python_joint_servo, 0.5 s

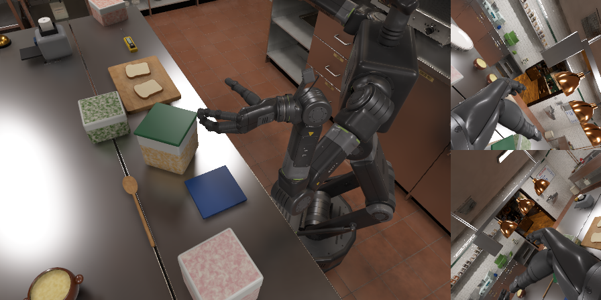R joints 104 20 -52 116 -135 69 -33, 377 106 619, 17 99 0, 99 -17 3, 96, tips 15 -12 123, 21 106 124, 4 106 125, -13 107 122, -28 104 102. L joints 34 41 36 138 30 -96 109, 381 462 480, 97 -24 7, -25 -96 14, 96, tips 15 9 124, 21 -103 125, 4 -104 125, -13 -104 122, -28 -103 103. Torso joints 376. Camera 191 996 956, 20 -62 -76, -95 -31 1
right.servo_j([1.813, 0.344, -0.914, 2.021, -2.350, 1.206, -0.571])
right.gripper.move(0.096)
right.move_thumb(0.015, -0.012, 0.123)
right.move_index(0.021, 0.106, 0.124)
right.move_middle(0.004, 0.106, 0.125)
right.move_ring(-0.013, 0.107, 0.122)
right.move_little(-0.028, 0.104, 0.102)
left.servo_j([0.593, 0.720, 0.634, 2.410, 0.523, -1.681, 1.898])
left.gripper.move(0.096)
left.move_thumb(0.015, 0.009, 0.124)
left.move_index(0.021, -0.103, 0.125)
left.move_middle(0.004, -0.104, 0.125)
left.move_ring(-0.013, -0.104, 0.122)
left.move_little(-0.028, -0.103, 0.103)
torso.move(0.376)

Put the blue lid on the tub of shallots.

right.servo_j([1.811, 0.345, -0.914, 2.023, -2.352, 1.206, -0.570])
left.servo_j([0.298, 0.690, 0.622, 2.416, 0.402, -1.503, 1.631])
left.gripper.move(0.052)
left.move_thumb(0.015, -0.016, 0.124)
left.move_index(0.021, -0.078, 0.125)
left.move_middle(0.004, -0.080, 0.125)
left.move_ring(-0.012, -0.080, 0.122)
left.move_little(-0.027, -0.085, 0.109)
torso.move(0.377)
